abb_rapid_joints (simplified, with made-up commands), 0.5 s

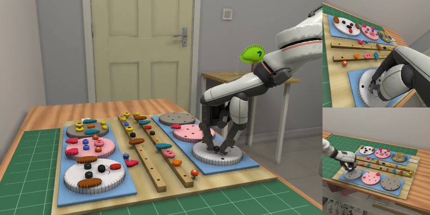R joints -4 -1 124 -65 46 75, 582 -63 54, 7 -6 -100, 70 -71 9, 3, tips 21 47 176, 23 80 179, 9 64 91, -15 60 82, -31 59 74. Torso joints 270. Base. Camera 909 497 321, -30 -92 -26, -95 31 1
MoveAbsJ [-4.5,-1.1,124.4,-65.2,45.8,75.4], v10, fine, tool0;
g_MoveTo 3.3;
Set_thumb [21.2,47.5,176.5];
Set_index [22.6,80.4,178.7];
Set_middle [8.8,63.6,91.3];
Set_ring [-14.6,59.8,81.8];
Set_little [-31.0,58.6,74.0];
Set_torso [270.2];
Set_base [0.0,0.0,0.0];

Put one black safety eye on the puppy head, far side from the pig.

g_MoveTo 8.7;
Set_thumb [21.0,43.1,176.6];
Set_index [22.7,83.3,178.4];
Set_middle [8.7,63.0,91.7];
Set_ring [-14.4,59.5,81.6];
Set_little [-30.2,58.2,74.3];
